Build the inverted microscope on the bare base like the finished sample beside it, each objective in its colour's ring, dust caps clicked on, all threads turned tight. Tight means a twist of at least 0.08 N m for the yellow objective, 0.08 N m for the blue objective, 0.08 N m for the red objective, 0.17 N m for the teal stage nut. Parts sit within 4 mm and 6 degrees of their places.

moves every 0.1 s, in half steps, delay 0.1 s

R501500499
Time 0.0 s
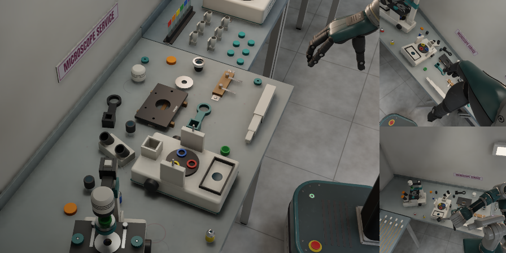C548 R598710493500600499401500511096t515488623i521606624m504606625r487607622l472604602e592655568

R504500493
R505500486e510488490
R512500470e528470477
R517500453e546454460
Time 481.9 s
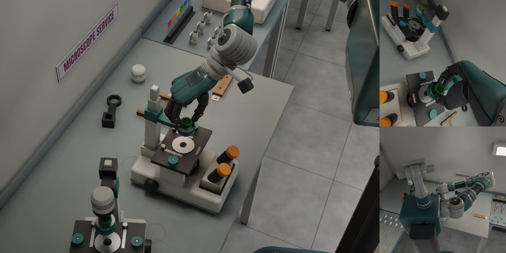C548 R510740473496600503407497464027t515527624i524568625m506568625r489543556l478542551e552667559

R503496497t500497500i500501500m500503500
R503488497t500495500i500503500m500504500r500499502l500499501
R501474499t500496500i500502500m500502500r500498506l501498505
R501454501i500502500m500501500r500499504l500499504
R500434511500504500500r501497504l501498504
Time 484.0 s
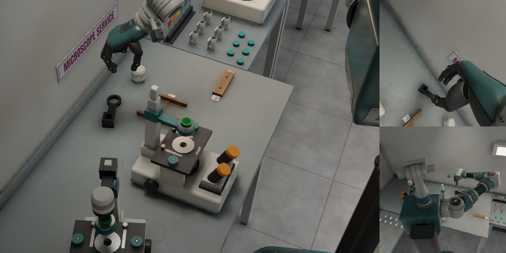C548 R468742521499600501400499498035t515522624i524572625m506572625r490540566l479539559e558663564

R466598531499510501500
R471600528500510500500e466554463
R477600522500510500500e468554459
R484594517
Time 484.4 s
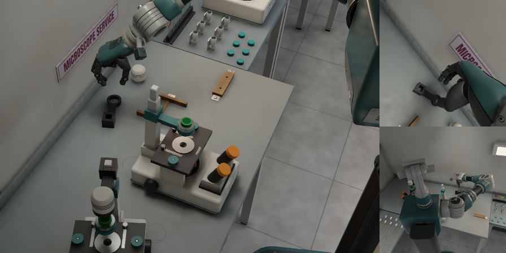C548 R461762528500600500400500505035t515522624i524572625m506572625r490540566l479539559e552673558

R492584512501504501500
R497566506501504501500
R500544500
R501526499
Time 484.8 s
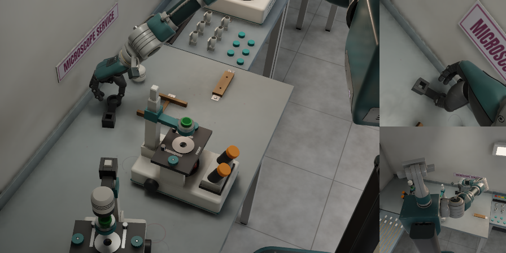C548 R458779531500600500400500509035t515522624i524572625m506572625r490540566l479539559e548684551

hold
R503502497
hold
hold
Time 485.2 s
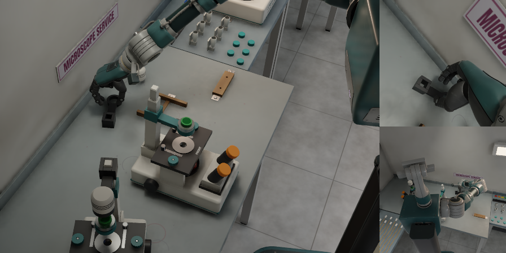C548 R458783532500600500400500509035t515522624i524572625m506572625r490540566l479539559e547686549

hold
hold
hold
R504496496
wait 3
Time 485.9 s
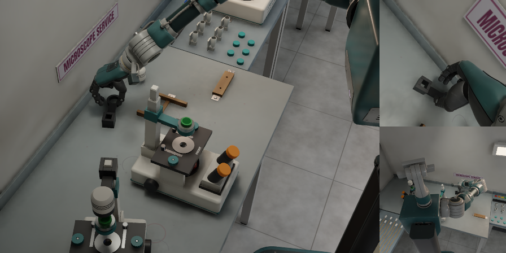C548 R458782531500600500400500509035t515522624i524572625m506572625r490540566l479539559e547686549

R503510500
R503522503500498500500
R504540501
R501546501t500503500i500498500m500498500
R504542498t500505500i500496500m500496500e488526472
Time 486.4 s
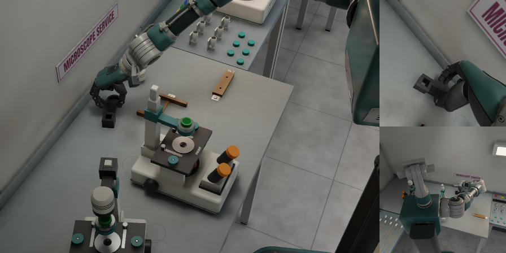C548 R458787532500600500400500508035t515522624i524572625m506572625r490540566l479539559e547689547

R501526499m500496500
R503512497t500502500i500501500m500499500
Rt501509498i500497499m500496499r500500498l500501499
Rt500502500i500499500m500499500r500499500l500501500
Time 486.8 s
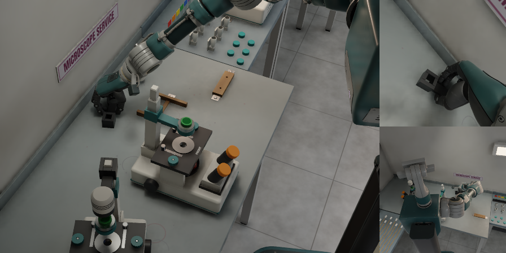C548 R457793532500600500400500508027t515526624i524569625m506568625r490540566l479539559e545693543

Rt500507498i499496500m500497499r500500498l500501499
Rt501512496i499494499m500494498r500500497l501500497
Rt502519494i499491498m500491497l501501497
Rr500500497
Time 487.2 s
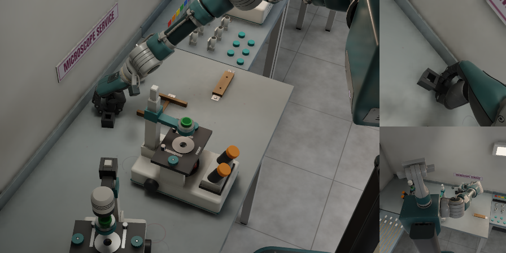C548 R457793532500600500400500508019t515532623i523566625m506566624r490540564l478540557e545693543

Ri499491498m499490497r500500497l500501498
Rt501517494i499490497m499489496l500500498
Rt501518494r500501497l500500498
R504496498l500501498
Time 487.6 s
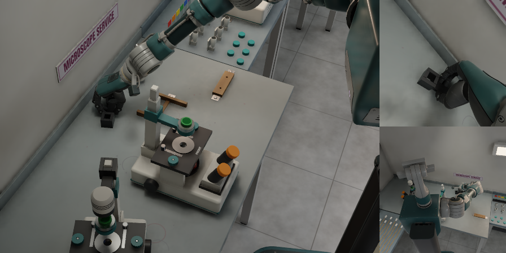C548 R457793532500600500400500508017t516533623i523565625m506565625r490540560l479541554e545693543

R504488498
R504476498r500501498l500501498
R506454500502494504500
R506434503502486507500
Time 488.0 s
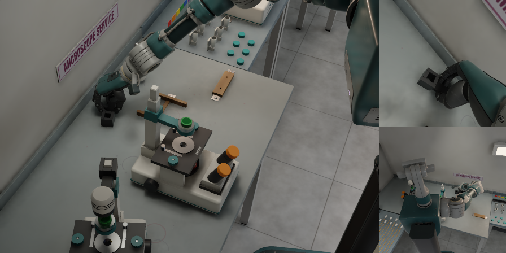C548 R458792532500600500400500508017t516533623i523565625m506564624r490541558l478542552e546691545

R507414507505470515500r500501499
R507404504506458525500
R506402497509450534500
R502406489511448535500
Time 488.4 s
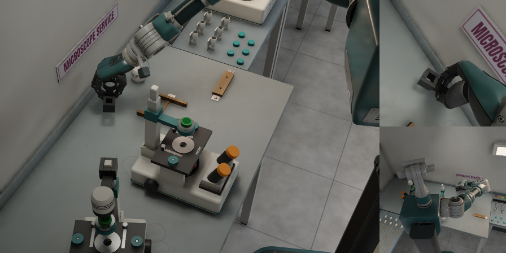C548 R458776534489599503401489489017t516533623i523565625m506564624r490542556l478542551e552683555

R501412479511450535500
R499412472510450537500
R502414466510450537500
R503414462511452538500
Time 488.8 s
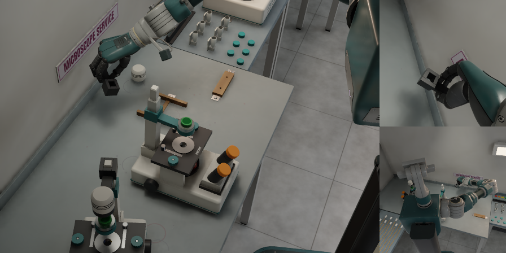C548 R457758531464593502417469454017t516533623i523565625m506564624r490542556l478542551e560677564

R506416456511452538500
R509418453511452538500
R513420449514452538500
R517422447514452538500
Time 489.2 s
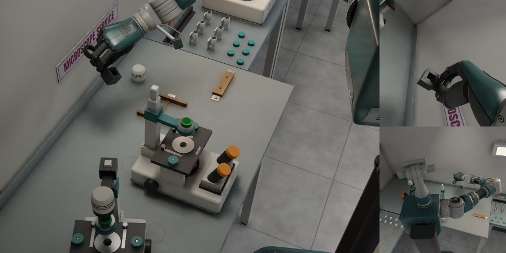C548 R456740523441581493448456427017t516533623i523565625m506564624r490542556l478542551e565672567

R522424444512450536500
R525428444512450536500
R529432440514450535500
R532434440514450535500
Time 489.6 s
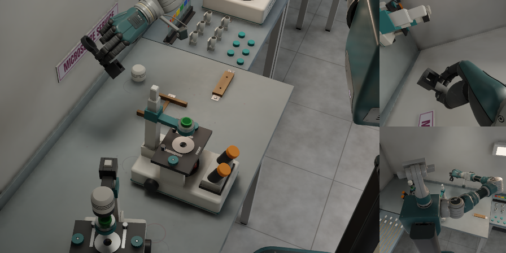C548 R460724511427565478488456411017t516533623i523565625m506564624r490542556l478542551e566668568

R538438439514450535500
R542444441514448532500
R545450443515448531500
R546454445515448531500
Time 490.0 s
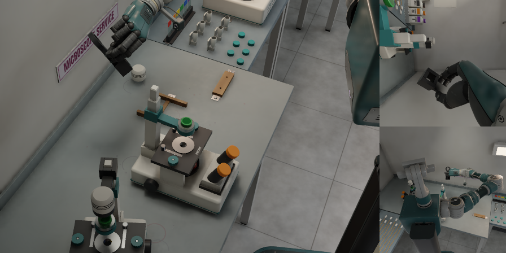C548 R467711498425550457530467410017t516533623i523565625m506564624r490542556l478542551e565664568

R549460448516448529500
R552464450518446528500
R552470453519446526500
R553474459521446525500
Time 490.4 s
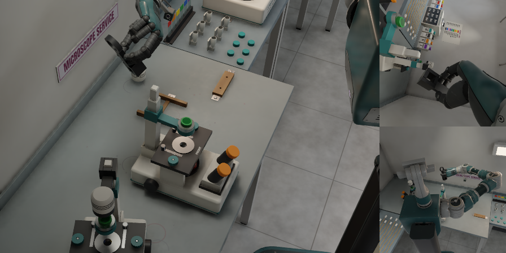C548 R476703487435542436566488425017t516533623i523565625m506564624r490542556l478542551e561660566

R551480463522446523500
R551484469523446522500e471464475
R549488472526446519500
R547488476527446518500
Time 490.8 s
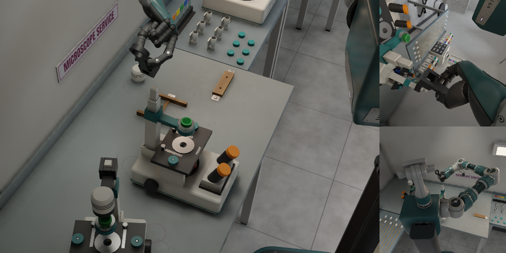C548 R487699480456543422589510455017t516533623i523565625m506564624r490542556l478542551e556654562

R543494480529448516500
R539496488532448516500
R535496492534450516500
R531496496536450515500e470454456
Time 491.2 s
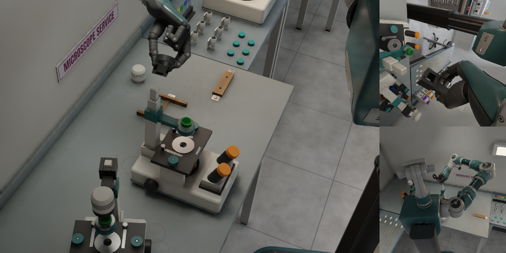C548 R497698476480556420596527494017t516533623i523565625m506564624r490542556l478542551e550647556

R525498499537452513500e470450450
R520498499540454513500e470454447
R516498501543456513500
R511500502544458514500
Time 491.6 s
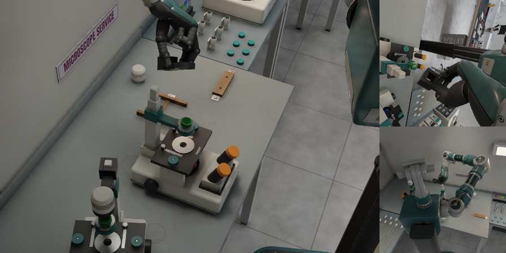C548 R503698476499575433588532534017t516533623i523565625m506564624r490542556l478542551e544637546

R506500503547460514500
R501500501547460514500
R497504497547460517500t500518493
R494514495546462518500e476468420
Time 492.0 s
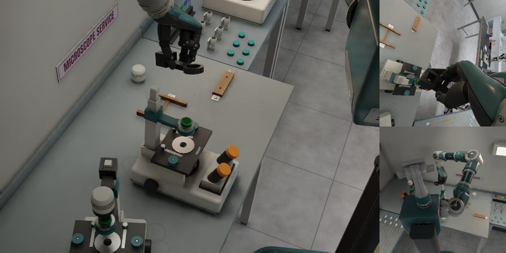C548 R504699478507592462571523567017t516533623i523565625m506564624r490542556l478542551e539629534

R491530489546462518500e475480416
R490546485543464519500
R492562485530472515500
R497566489519482509500
